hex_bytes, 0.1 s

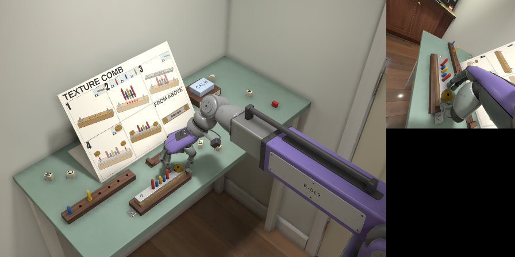R -44 971 885, 0 100 0, -98 0 -18, 40, tips 15 20 122, 24 75 123, 6 76 123, -9 31 78, -18 33 70. Base. Camera 1030, 0 68 74, 100 0 0

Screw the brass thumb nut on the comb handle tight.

8008008008008008009DF7FF8268007FF7D48018007CC800800800800800800800800800800
